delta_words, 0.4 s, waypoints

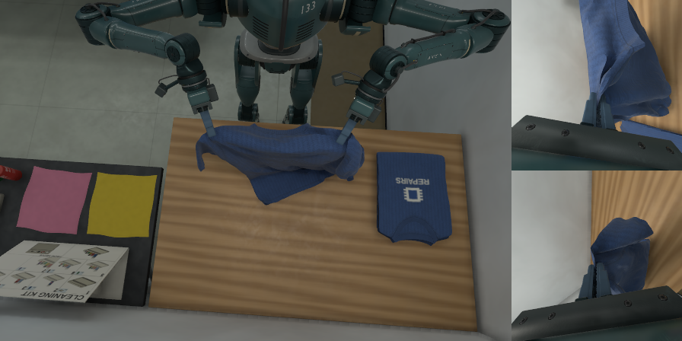R -126 762 277, 23 69 -69, -23 73 65, 3. L 219 770 257, -35 69 -63, 36 72 59, 4. Base. Camera 2018, -1 98 22, 100 1 0

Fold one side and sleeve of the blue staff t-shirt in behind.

R left 2 up 85 near 21 tipnear 11 cw 1 tipright 4 close 3 L left 1 up 84 near 22 tipnear 10 ccw 2 tipleft 6 close 4 B500500500
